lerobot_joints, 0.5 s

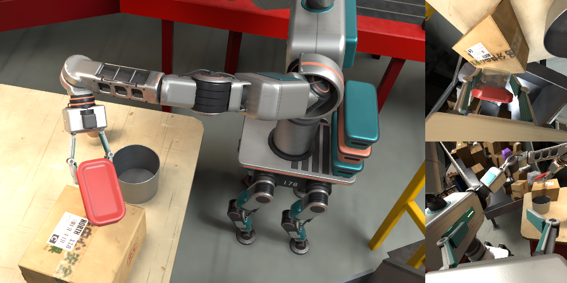R joints 68 21 -17 113 -90 106 -48, 389 -55 1213, -40 88 -25, 92 38 -11, 144. L joints 128 38 -135 55 -143 132 -97, 619 654 1056, -26 64 -73, -80 -56 -20, 76. Torso joints 217. Camera 270 1366 2142, 4 -63 -77, -98 -16 8
{"right_j1.pos": 67.8, "right_j2.pos": 21.3, "right_j3.pos": -17.3, "right_j4.pos": 112.6, "right_j5.pos": -90.1, "right_j6.pos": 106.3, "right_j7.pos": -48.5, "right_grip.pos": 100, "left_j1.pos": 128.3, "left_j2.pos": 37.9, "left_j3.pos": -135.4, "left_j4.pos": 54.8, "left_j5.pos": -143.4, "left_j6.pos": 132.0, "left_j7.pos": -96.5, "left_grip.pos": 53, "t1.pos": 216.8}

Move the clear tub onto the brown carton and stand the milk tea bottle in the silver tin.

{"right_j1.pos": 68.0, "right_j2.pos": 21.2, "right_j3.pos": -17.2, "right_j4.pos": 112.7, "right_j5.pos": -90.0, "right_j6.pos": 106.3, "right_j7.pos": -48.3, "right_grip.pos": 100, "left_j1.pos": 122.9, "left_j2.pos": 39.5, "left_j3.pos": -140.2, "left_j4.pos": 61.3, "left_j5.pos": -151.8, "left_j6.pos": 122.9, "left_j7.pos": -101.1, "left_grip.pos": 46, "t1.pos": 216.2}
